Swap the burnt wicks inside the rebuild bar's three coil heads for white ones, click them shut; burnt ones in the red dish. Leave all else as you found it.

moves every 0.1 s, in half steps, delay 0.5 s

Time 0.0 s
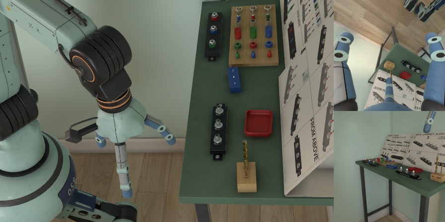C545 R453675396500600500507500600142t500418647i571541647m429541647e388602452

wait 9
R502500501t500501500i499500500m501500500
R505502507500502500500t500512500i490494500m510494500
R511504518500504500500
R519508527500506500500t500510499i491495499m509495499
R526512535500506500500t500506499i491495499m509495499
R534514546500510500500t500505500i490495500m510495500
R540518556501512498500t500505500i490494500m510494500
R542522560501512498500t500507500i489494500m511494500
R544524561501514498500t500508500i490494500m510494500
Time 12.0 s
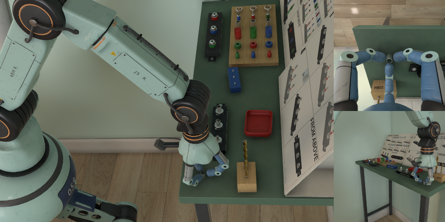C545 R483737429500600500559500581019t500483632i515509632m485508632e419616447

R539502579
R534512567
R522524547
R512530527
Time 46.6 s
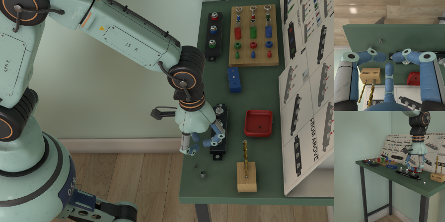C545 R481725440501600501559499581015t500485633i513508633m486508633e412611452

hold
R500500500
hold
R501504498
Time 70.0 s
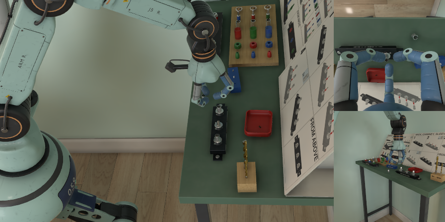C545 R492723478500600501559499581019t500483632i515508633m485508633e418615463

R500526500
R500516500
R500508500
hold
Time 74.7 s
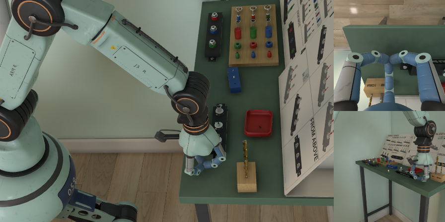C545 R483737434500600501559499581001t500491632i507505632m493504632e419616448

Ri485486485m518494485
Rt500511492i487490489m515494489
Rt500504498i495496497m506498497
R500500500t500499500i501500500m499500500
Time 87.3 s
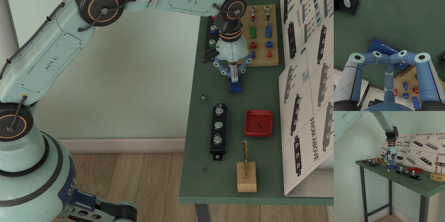C545 R510735512500600500500500600000t500494632i507504633m494503633e437635480

R500488500
R500480500
R500474500
R500482500
hold
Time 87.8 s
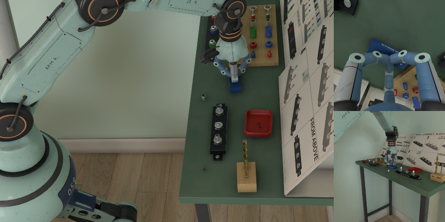C545 R510734512500600500500500600000t500494633i507504633m494503633e437635480

hold
R496476486500512500500
R490456469500524500500
R481460444500528500500
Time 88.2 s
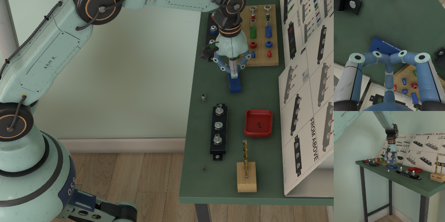C545 R509730512500600500500500600000t500494633i507504633m494503633e436634480

R477478423500528500500i492495493
R475490410500528500500
R471496404499528502500
R469498403499526502500
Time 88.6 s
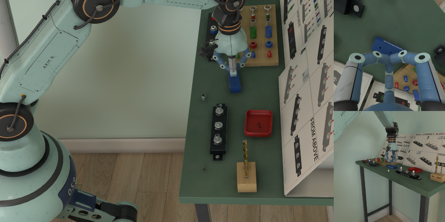C545 R509726510500600500507500600000t500494633i507504633m494503633e435632479

R470502401500528500500i491494492m509496494
R472506407500528500500m508496494
R474512415499528502500
R481522436499528502500t500504498i492495493m507497495
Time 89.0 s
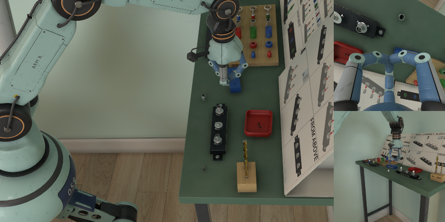C545 R504722493501600500527499596000t500494633i507504633m494503633e428624471

R487530461499524502500
R495532481500516500500
R498528495
R500518500
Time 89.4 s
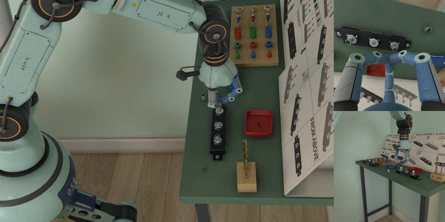C545 R497723472501600501547499588000t500494633i507504633m494503633e422618463

R500506500
hold
hold
hold
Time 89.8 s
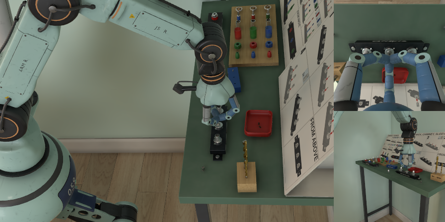C545 R495729465500600501559499580000t500494633i507504633m494503633e422618459

R502504501
R500508500
R500508500
hold
R500502500
Ri492494492
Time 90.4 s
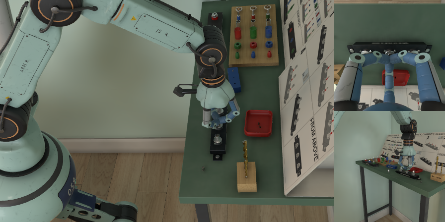C545 R495730465500600501559499580000t500494633i507504633m494503633e423618459

hold
Rt500503498i493495494m506498496
Rt500501500i498498498m502499499
Rt500499500i501501500m499501500
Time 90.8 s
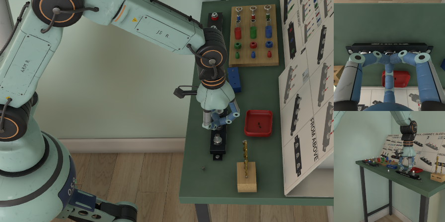C545 R495732465500600501559499581000t500494633i507504633m494503633e424619459

Rt500496500i503502500m497502500
Rt500493500i506503500m493504500
Rt500492500i506503500m492504500
hold
Rm497501500
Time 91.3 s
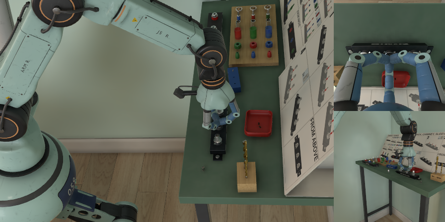C545 R495732465500600501559499581000t500494633i507504633m494503634e424619459

Rm499501499
Rm500500499
hold
hold
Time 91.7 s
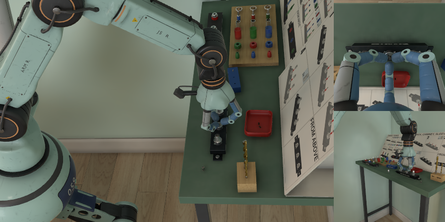C545 R495732465500600501559499581013t500486633i513507633m488507633e424619459

hold
R500496500
R500490500
R500482500
R500476500
R495472488
R490472474
R481476453
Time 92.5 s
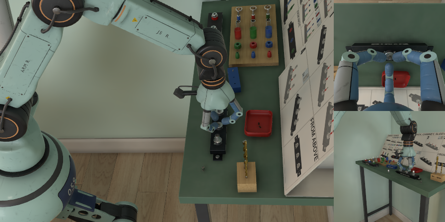C545 R495731465500600501559499581016t500484633i514508633m486508633e424619459

R474484435
R469494423
R469500421
R469508421
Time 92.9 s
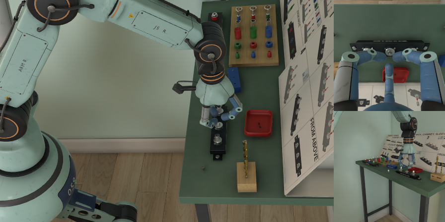C545 R495727464500600501559499580016t500484633i514508633m486508633e421617459

R472518427497500501500
R478534444
R487546465
R495546484
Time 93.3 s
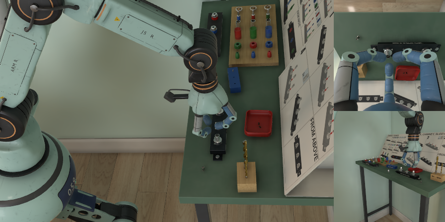C545 R490723451501600501559499581016t500484633i514508633m486508633e416613455

R497538496
R500522500
hold
R500500500
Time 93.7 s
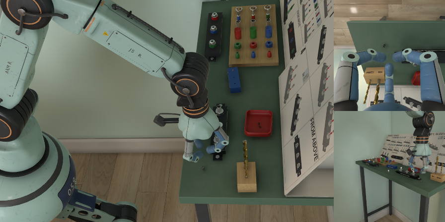C545 R484727436500600501559499581016t500484633i514508633m486508633e415613450

hold
R500502500
R500508500
R498514499
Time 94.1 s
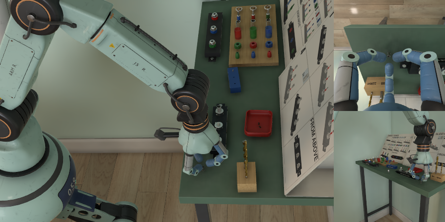C545 R483735434500600500559500581016t500484633i514508633m486508633e418615449

R498514499
R500510500
hold
R500502500
Rt500505500i495497500m504498500
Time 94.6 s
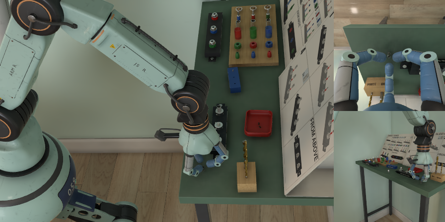C545 R483736434500600500559500581016t500484633i514508633m486508633e419616449

hold
Rt500505500i495497500m504498500
Rt500505500i495497499m504498500
Rt500505500i495497500m504498500
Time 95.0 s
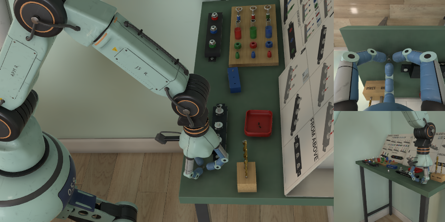C545 R483738434500600500559500580016t500484633i514508633m486508633e420617448

Rt500501500i499500500m504497500
Rt500502498i496498497m504498497
Rt500503497i495497495m504497496
Rm504498496
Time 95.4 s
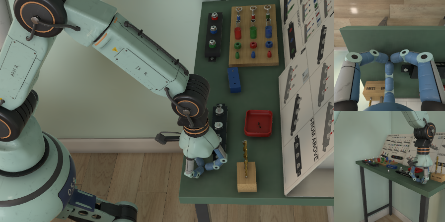C545 R483738434500600500559500580006t500489633i509505633m490506633e420617448

hold
hold
R500492500
R500482500
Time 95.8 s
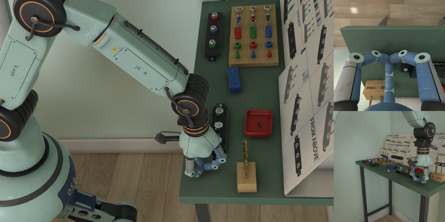C545 R483738434500600500559500580002t500492633i508504633m492505633e420616448

R500466500
R501454503t500504497i495497496m505497496
R505448512i494496495
R509454525t500505497i493496495m506496495
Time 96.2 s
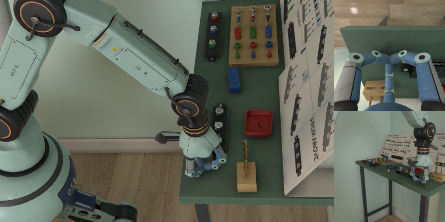C545 R483738434500600500559500581001t500492632i507504633m492505632e420617448

R517464548m507496495
R525478566t500505496
R531490579
R533498580
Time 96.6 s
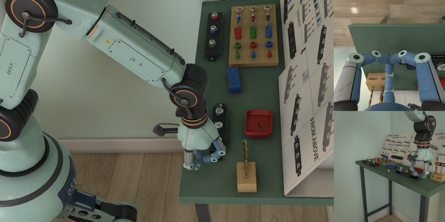C545 R483730434501600500559500580001t500492632i507504632m492505632e416614449

R531502579
R528506573i492495494m507496494
R522510556i493495494
R513514535
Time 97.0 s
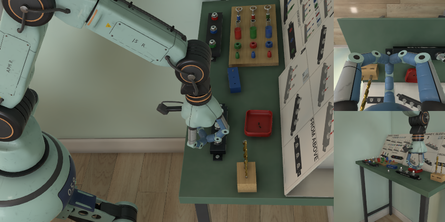C545 R487723445500600500559500581001t500492632i507504633m492505632e414612453

R505516516
R502514505
R500508500
hold
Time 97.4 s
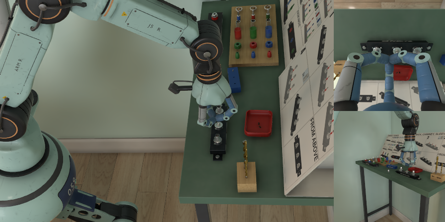C545 R494724462500600499559501581001t500492632i507504633m492505632e419615458

hold
hold
R500502500
R500504500
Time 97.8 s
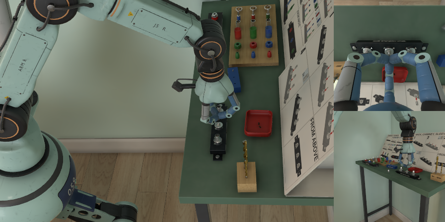C545 R495727465500600500559500581001t500492632i507504632m492505632e421617459

R500510500
R500514500
R500516500
R500514500
R500508500
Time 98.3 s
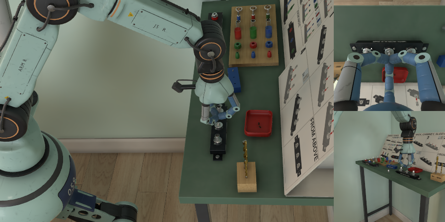C545 R495727465500600500559500581001t500492632i507504632m492505632e421617459

hold
hold
R500504500t500508494i489493491m511494491
R500508500t500512491i485491486m515491486
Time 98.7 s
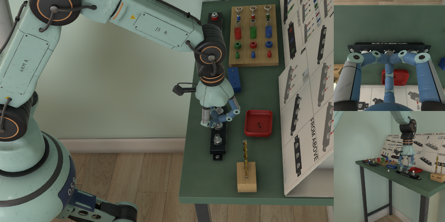C545 R495730465500600500559500581001t500492632i507504632m492505632e423618459

R500514500t500513490i483490484m517490484
R500518500t500514489i481488482m519489482
Rt500516487i479487479m521488479
R500516500i478487478
